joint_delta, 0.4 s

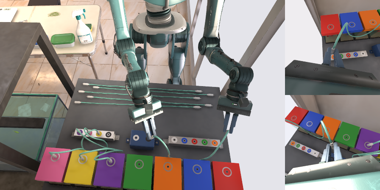R joints 39 -8 -9 78 4 -76 -17, 658 -85 214, 63 20 -75, 44 -89 13, 10. L joints 30 -3 5 88 5 -76 -30, 635 211 189, 67 -12 -73, -37 -91 -18, 10. Torso joints 482. Base. Camera 907 -117 881, -53 1 -85, 3 100 -1

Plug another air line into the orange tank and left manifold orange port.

R582452499263462770630490 L402455563479535717524490 B500500500
